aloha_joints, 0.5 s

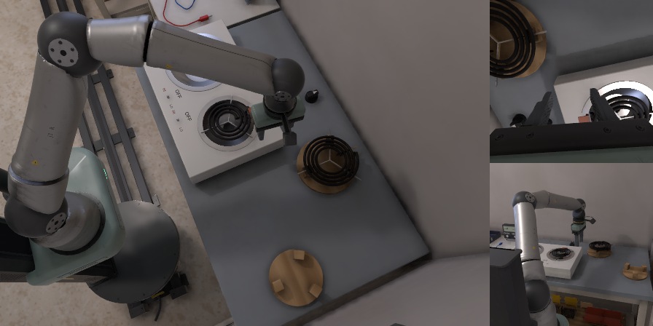R joints -35 43 -60 87 38 72 67, 599 -27 115, 0 0 -100, -99 13 0, 58. Torso joints 405. Base. Camera 391 -322 868, 13 31 -94, 91 -41 -1
[-0.608, 0.753, -1.045, 1.519, 0.669, 1.264, 1.176, 0.53, 0.405, 0.000, 0.000, 0.000]

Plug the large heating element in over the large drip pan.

[-0.272, 0.915, -0.919, 1.215, 0.706, 1.331, 0.995, 0.53, 0.405, 0.000, 0.000, 0.000]
